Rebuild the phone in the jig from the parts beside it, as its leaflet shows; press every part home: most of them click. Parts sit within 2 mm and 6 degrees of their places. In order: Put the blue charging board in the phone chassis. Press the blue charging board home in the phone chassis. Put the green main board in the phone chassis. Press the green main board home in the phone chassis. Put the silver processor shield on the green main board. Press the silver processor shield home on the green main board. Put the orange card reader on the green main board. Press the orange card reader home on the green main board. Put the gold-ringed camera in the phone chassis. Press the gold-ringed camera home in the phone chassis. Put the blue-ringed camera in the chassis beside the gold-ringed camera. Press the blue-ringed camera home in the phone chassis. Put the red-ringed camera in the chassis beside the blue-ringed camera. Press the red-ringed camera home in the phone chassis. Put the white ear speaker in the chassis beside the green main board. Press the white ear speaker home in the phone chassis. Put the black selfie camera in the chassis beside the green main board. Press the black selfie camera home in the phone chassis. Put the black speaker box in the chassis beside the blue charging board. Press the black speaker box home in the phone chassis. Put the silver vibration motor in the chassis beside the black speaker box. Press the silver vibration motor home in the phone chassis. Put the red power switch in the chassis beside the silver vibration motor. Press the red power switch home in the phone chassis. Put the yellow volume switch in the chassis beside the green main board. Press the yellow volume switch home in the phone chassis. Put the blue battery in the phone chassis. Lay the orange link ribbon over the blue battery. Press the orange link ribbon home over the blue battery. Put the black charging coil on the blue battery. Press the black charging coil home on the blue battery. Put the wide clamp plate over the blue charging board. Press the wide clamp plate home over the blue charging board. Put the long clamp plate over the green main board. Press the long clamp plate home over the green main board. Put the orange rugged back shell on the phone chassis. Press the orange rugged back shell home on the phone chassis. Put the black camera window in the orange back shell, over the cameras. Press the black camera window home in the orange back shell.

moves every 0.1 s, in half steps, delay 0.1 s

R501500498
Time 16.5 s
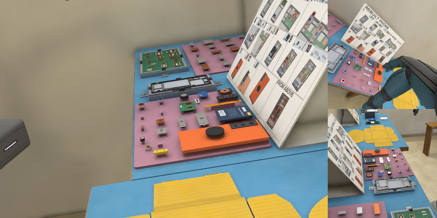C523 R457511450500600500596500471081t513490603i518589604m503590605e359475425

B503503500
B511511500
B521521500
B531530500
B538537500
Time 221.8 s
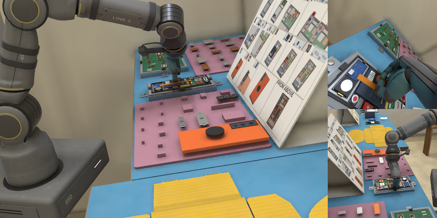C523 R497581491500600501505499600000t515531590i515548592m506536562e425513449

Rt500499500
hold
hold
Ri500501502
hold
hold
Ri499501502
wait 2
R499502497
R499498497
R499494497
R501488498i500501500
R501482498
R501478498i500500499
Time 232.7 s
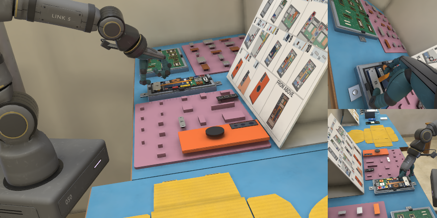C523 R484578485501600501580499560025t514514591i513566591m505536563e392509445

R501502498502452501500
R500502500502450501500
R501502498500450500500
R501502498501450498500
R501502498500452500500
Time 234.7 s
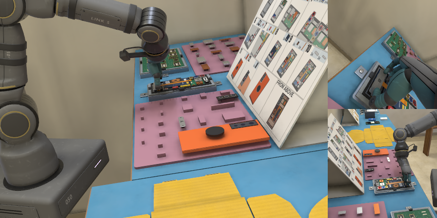C523 R484581485500600501497499600025t514514591i513566591m505536563e414510450

R504502500500494500500t499499500
R505502499
R505500499500494500500
hold
hold
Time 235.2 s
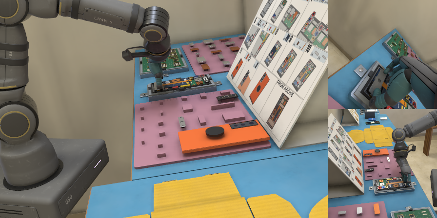C523 R485581486500600501493499600025t513513590i513566591m505536563e416510450

Ri500500501
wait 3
R501506498
R501510498
R501514498
R501516498
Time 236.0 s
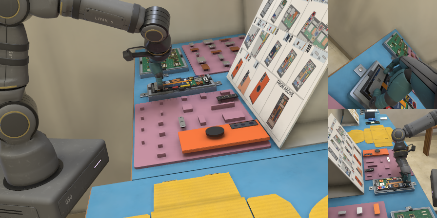C523 R485581486500600501493499600025t513513590i513565591m505536563e416510450

R501520498t501500500
R501522498i500501501
Ri499500501
hold
Rt501499501
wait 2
R500502500t502498501i500499502
R501484498501502503500t502501501i500498502
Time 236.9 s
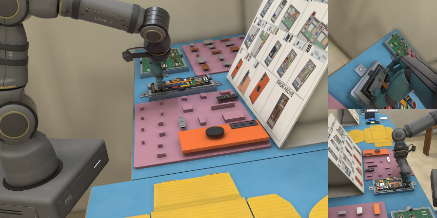C523 R485581485501600501493499600025t513514590i513566591m505536563e416510450

R503466490501516503500t502507500i501492501
R506452478500532500500t501511500i501488500
R510454459500544500500i501489500
R512466444500548500500t500507500i501494500
R515480435500550500500i500496500
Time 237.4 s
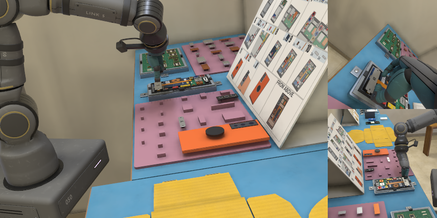C523 R486574482500600501510499599010t514523591i514555592m505536563e411509448

R517490431500550500500t500501499i501494497
R518498429500550500500t501508495i503484491m500500498
R518500429500550500500t500499500i500500499m501500500
R517500427500550500500t500502499i499500500
R516500428500550500500t500497502i498509504m500500501
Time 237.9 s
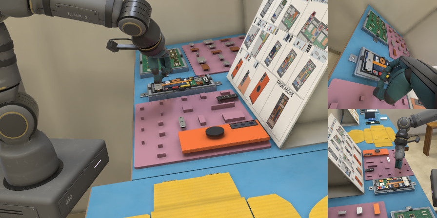C523 R489573468500600501544499590000t515528589i517546588m505536562e404508445

R516500428500550500500i499504502
R518500429500550500500
R518498429500550500500
R518500429498550499500
R516500428498550499500
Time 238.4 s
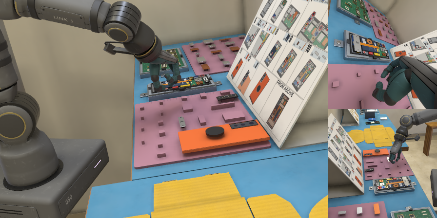C523 R492573453501600501573499568005t515526590i515552591m505536562e400508444

R516502428498550499500
R516506428500550500500
R518510429500550500500
R518514429500550500500
R517516431498550499500
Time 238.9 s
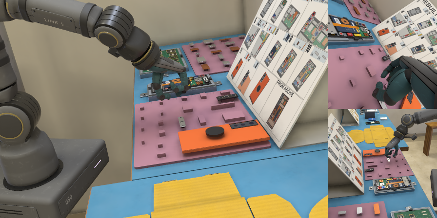C523 R495574439501600501592499538005t515526590i515552591m505536562e398508443

R515520439498550499500
R512522451498546499500
R507518472500532500500
R504510486500518500500
hold
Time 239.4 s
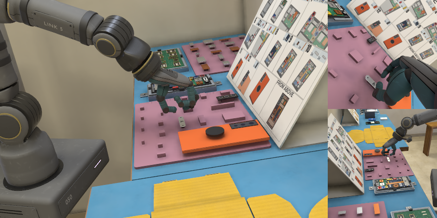C523 R498578428501600500600499508005t515526590i515552591m505536562e399508444

R501500498
hold
hold
R500514500
R500528500
R500534500
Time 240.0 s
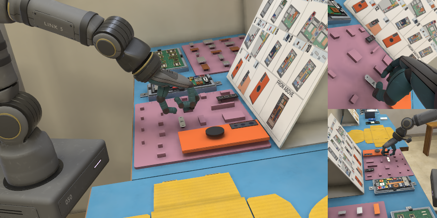C523 R498578428501600500600499506005t515526590i515552591m505536562e399508444

R501528498
R501518498
R501512498
hold
hold
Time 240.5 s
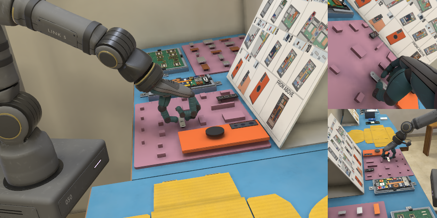C523 R498583428501600500600499506005t515526590i515552591m505536562e401508444

hold
Rt500503500i500498500
Rt500505501i500496501
hold
Rt500504500i501495500
Rt500499499i500499499
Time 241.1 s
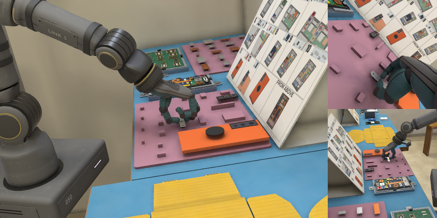C523 R498584428501600500600499506001t515529591i515549592m505536562e401508444

Rt500500498i500498498m500500498
hold
Rt500502499i500498499m500500497
hold
hold
